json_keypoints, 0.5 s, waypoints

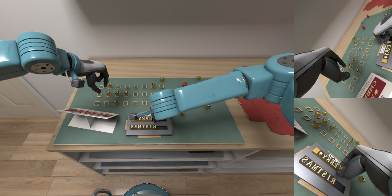R 416 -34 49, -10 -1 -99, 99 -2 -10, 6, tips 15 31 124, 16 58 126, 7 44 65. L 477 171 166, 0 0 -100, -89 46 0, 11, tips 15 -28 124, 16 -65 126, 6 -43 74. Base. Head 0 52. Camera 143 0 519, 62 0 -78, 0 -100 0
{"right": {"points": [427.8, -33.6, 168.6, 402.9, -34.1, 50.5, 428.3, -34.6, 47.9], "thumb": [15.2, 30.6, 124.3], "index": [15.6, 58.3, 126.1], "middle": [6.7, 44.0, 64.5]}, "left": {"points": [476.7, 171.1, 286.2, 463.2, 177.6, 166.2, 490.5, 163.6, 166.3], "thumb": [15.0, -28.5, 124.2], "index": [15.6, -65.0, 125.7], "middle": [6.1, -43.4, 73.8]}, "base": [0.0, 0.0, 0.000], "head": [-0.002, 0.900]}

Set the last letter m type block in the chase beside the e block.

{"right": {"points": [414.8, -29.9, 165.7, 403.1, -30.4, 45.8, 423.1, -30.8, 45.5], "thumb": [16.2, 38.4, 122.3], "index": [16.1, 52.2, 124.4], "middle": [6.6, 44.0, 64.5]}, "left": {"points": [476.9, 171.2, 286.1, 463.2, 177.7, 166.1, 490.8, 163.6, 166.1], "thumb": [15.1, -28.9, 124.2], "index": [15.5, -64.7, 125.6], "middle": [6.1, -43.4, 74.0]}, "base": [0.0, 0.1, 0.000], "head": [-0.005, 0.900]}
